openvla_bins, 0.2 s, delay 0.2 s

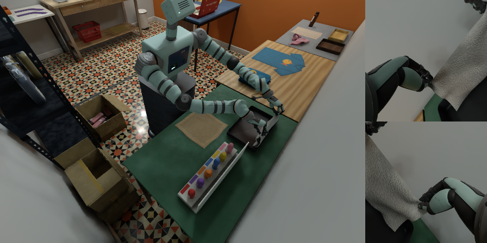R 433 65 902, 33 81 48, 76 7 -65, 1, tips 12 32 104, 17 44 106, 4 47 104. L 570 -46 996, 33 81 48, -52 -27 81, 0, tips 10 -39 102, 18 -45 105, 2 -48 104. Base. Camera 848, 1 -64 -77

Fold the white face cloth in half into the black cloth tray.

116 128 145 133 125 130 0 128 128 128 128 128 128 128 128 128 117 128 145 132 126 130 0 128 128 128 128 128 128 128 128 128 128 128 128
